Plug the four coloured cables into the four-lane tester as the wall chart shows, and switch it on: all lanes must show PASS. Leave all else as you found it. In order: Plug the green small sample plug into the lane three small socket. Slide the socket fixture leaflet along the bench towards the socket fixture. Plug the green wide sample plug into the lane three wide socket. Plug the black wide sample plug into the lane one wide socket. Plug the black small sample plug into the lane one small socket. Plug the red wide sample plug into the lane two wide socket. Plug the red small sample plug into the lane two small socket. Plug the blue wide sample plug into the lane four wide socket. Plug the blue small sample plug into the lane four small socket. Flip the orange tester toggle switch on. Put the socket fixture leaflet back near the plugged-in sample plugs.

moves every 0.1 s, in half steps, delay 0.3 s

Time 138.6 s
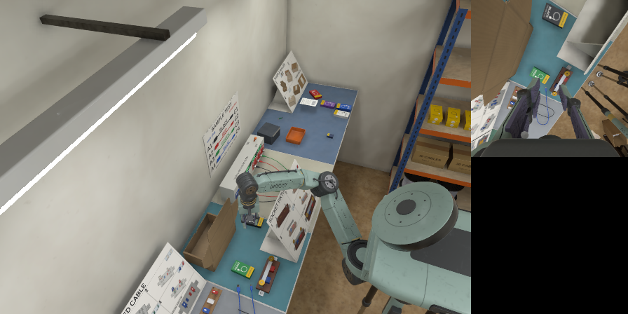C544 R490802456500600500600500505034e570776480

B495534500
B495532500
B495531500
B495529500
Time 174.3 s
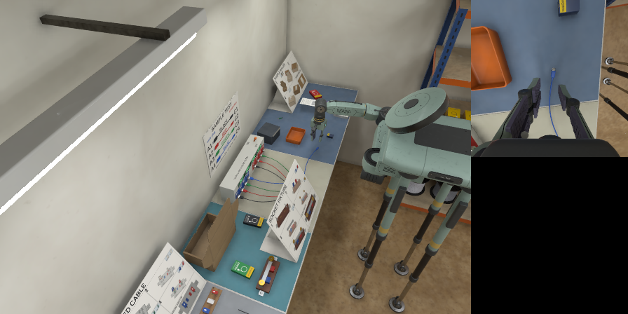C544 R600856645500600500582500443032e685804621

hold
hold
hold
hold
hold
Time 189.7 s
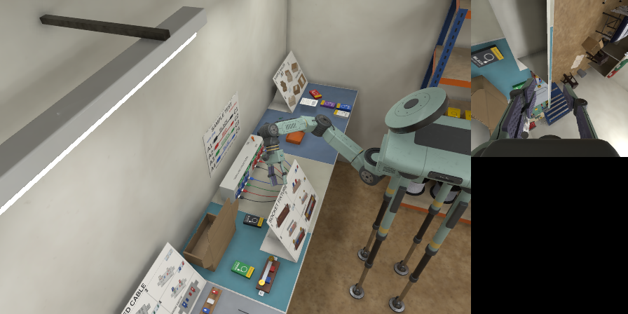C544 R527806515514572432579450464050e590795602

R518532493
R513524495
R505512498
R503504499
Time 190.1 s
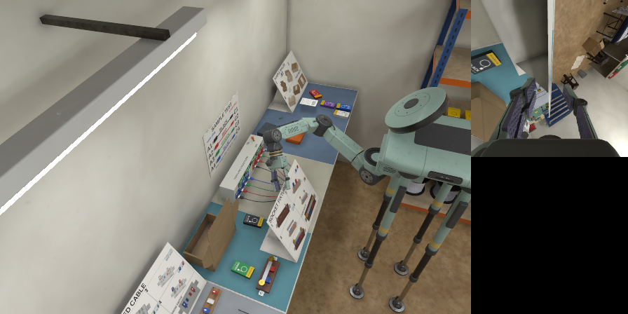C544 R531814513514572432579450464050e592798605

hold
R500500500500500500460
R500500500500500500460
R500500500500500500460
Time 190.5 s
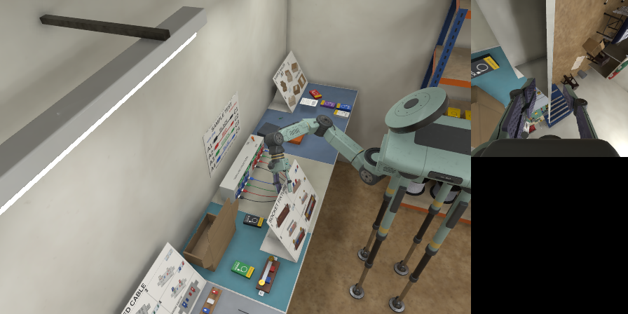C544 R533817513514572432579450464050e593800607

R500500500500500500460
R500500500500500500461
hold
hold
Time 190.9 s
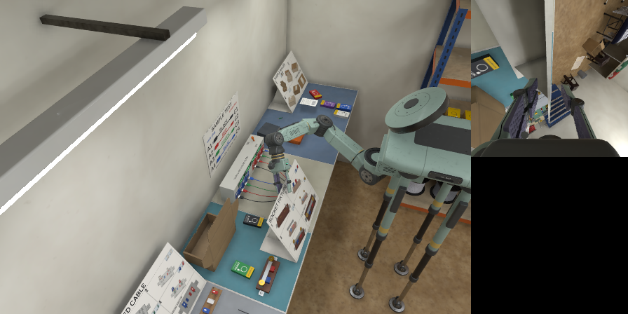C544 R533817513514572432579450464039e593800607

hold
hold
hold
hold
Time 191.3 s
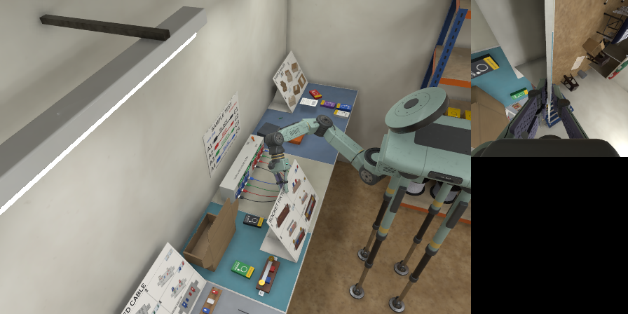C544 R533817513514572432579450464004e593800607

hold
R506498496
R514498493
R529494488
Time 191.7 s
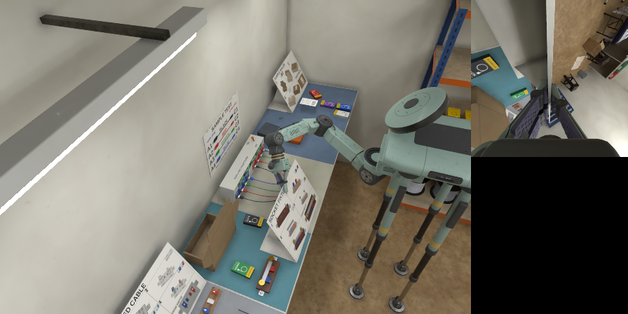C544 R533817513514572432579450464002e593800607

R541492485
R556490485e530482515
R565486491e544470519
R563478510e553468523
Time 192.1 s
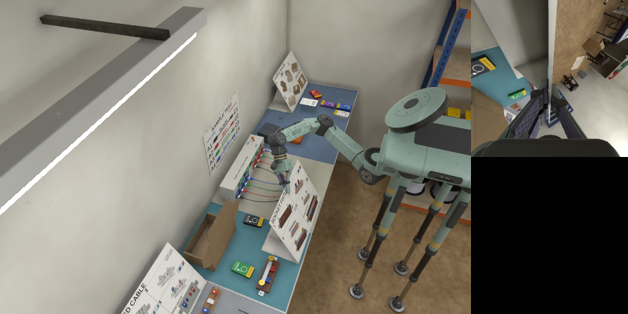C544 R537816511514572432579451464002e595799608

R556474532501502498500e558478527
R542470559500504500500e562494533
R530472578498504499500e562504533
R517476592498506499500
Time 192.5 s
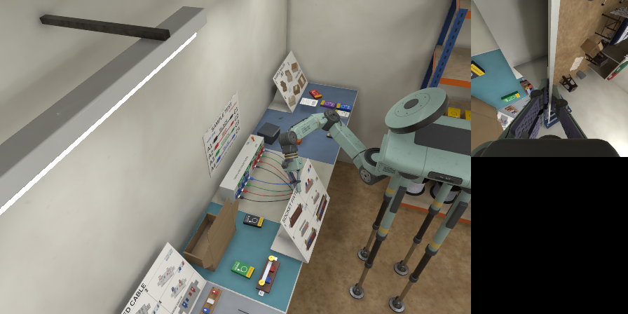C544 R550813511513572432579451464002e603794612

R510484598499508497500
R507488601499508497500
R504492602498508499500
R505494605500508500500e552516520
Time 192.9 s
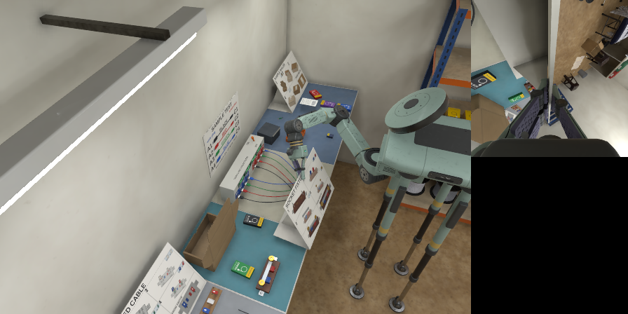C544 R555808527510572431578451460002e617794619

R504496604500510500500e549514517
R501496605498510499500e542514514
R497496603498508499500
R491500603499508497500
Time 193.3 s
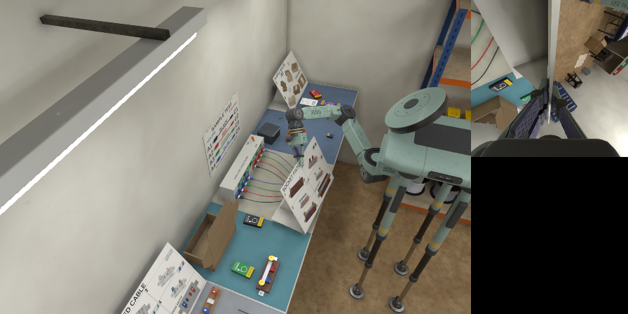C544 R557807549506572431575451455002e628798624

R485502600500510500500
R483504597500510500500
R481508590500508500500
R483518571498506499500
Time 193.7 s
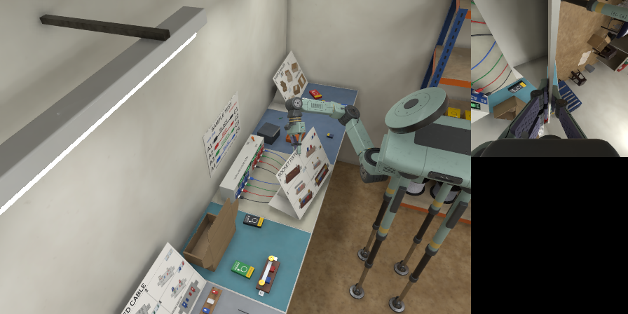C544 R556807569502572431572450451002e634801626

R486526553e501512503
R490530533
R493528517500502500500
R495524507
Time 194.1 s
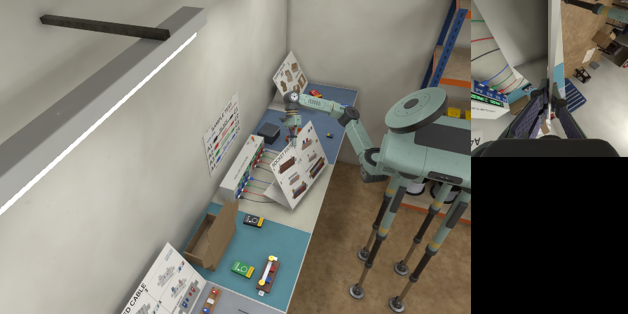C544 R552809586498572430569451447002e635804627

R498514504
R499506502501500498500
hold
hold
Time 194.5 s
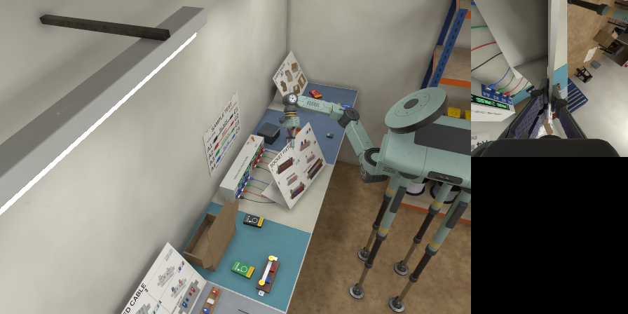C544 R551815589497571430569451447002e635806628

hold
R499504497501500498540
R499504497501500498540
R501502498500500500540
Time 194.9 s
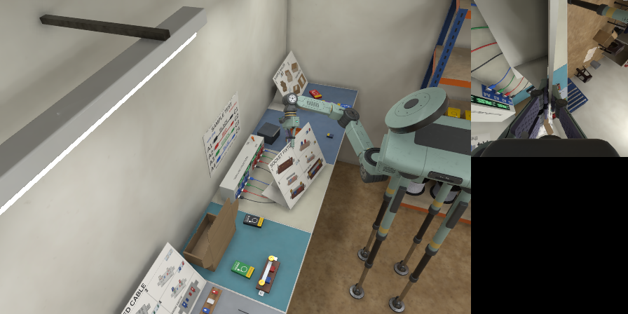C544 R551815590498571430569450447002e635807628

R500500500500500500537
hold
R500500500
hold
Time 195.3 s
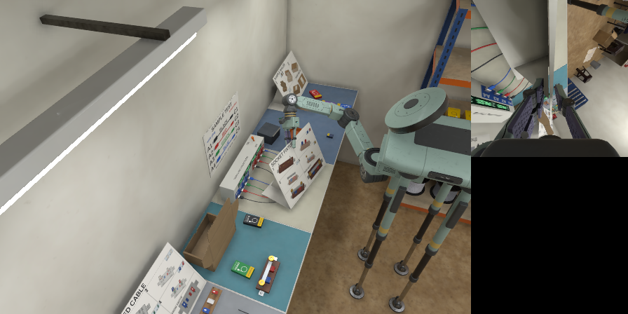C544 R551815589498571430569450447025e635807628

hold
hold
R497492503
R491482505
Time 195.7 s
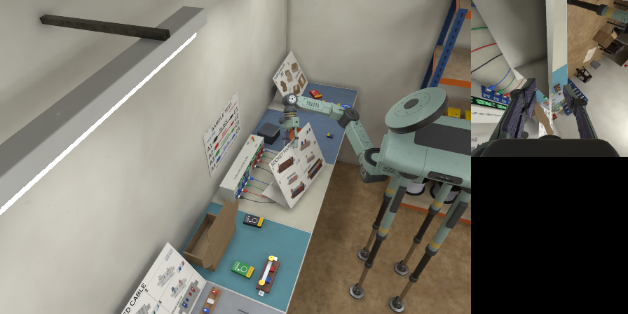C544 R551815589498571430569450447049e635807628

R485468511
R480456516502500501540
R478446517503500503540
R480446516506500507540
R484452513508498512540
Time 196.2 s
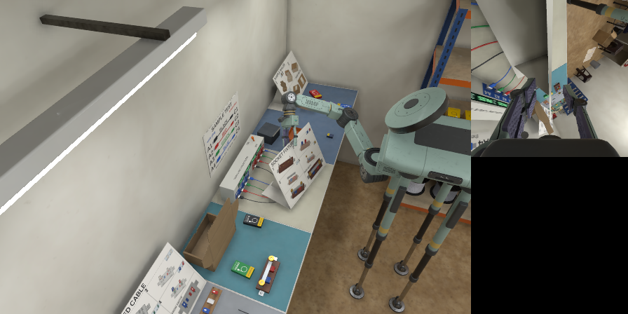C544 R549812591498571430569450447049e633805627

R492460508512498518540
R497468503513498521540e519474495
R502470501514498523540
R503472499514498523500
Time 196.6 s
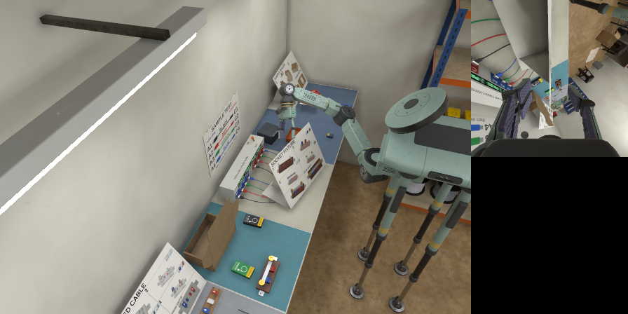C544 R545801594495574433571455446070e627798624

R503474499513500525500
R501474498511500526500
R502474501509500525500
R503472499507500525500
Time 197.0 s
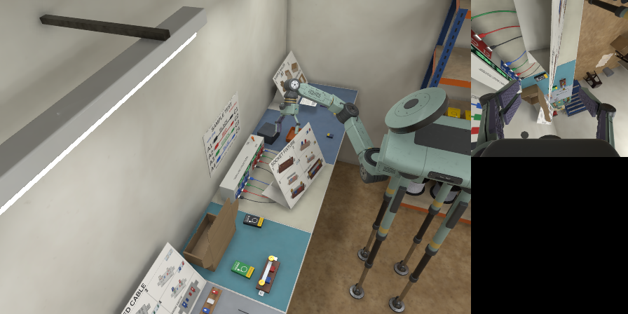C544 R545795594484578440578473444105e632794623

R503472499507500525500
R503474499506502522500
R502478501505502519500
R500484500503500514500
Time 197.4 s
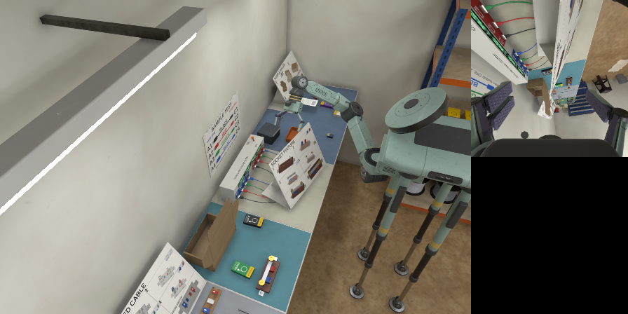C544 R545789594469578445581492442119e638794624

R501490498501500509500
hold
hold
R499500502500500500500
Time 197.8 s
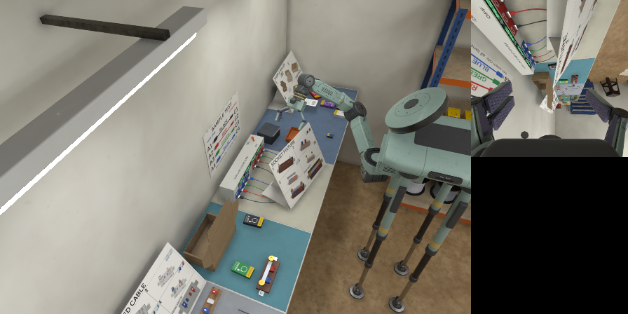C544 R546784594458575449581505442119e642795625

hold
hold
hold
hold
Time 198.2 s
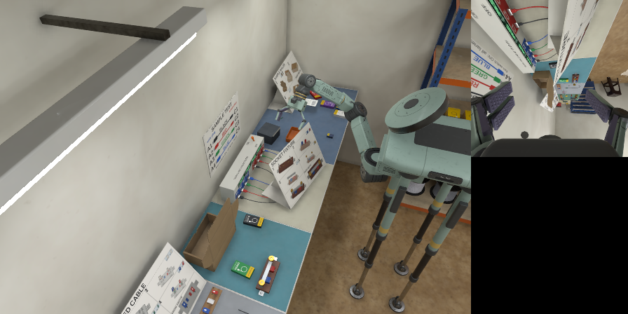C544 R546784594457574449581507441119e643795625

hold
hold
hold
hold
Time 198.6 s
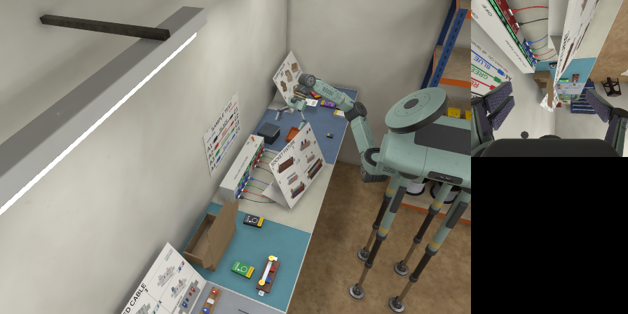C544 R546784594457574449581507442119e643795625

hold
